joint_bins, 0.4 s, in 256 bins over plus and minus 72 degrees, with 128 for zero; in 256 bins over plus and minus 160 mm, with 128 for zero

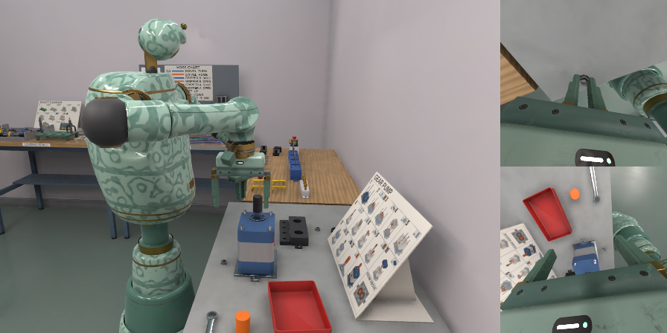R joints 117 77 -114 124 -119 104 -77, 352 -354 293, 1 0 -100, -100 0 -1, 110. L joints 39 51 -70 126 87 -109 67, 298 210 91, 0 1 -100, -61 -79 0, 16. Torso joints 466. Base. Camera 428 -1158 621, -7 96 -28, 100 7 0

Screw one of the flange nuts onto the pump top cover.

128 128 128 128 128 128 128 255 148 101 117 123 147 108 178 0 128 128 128 128
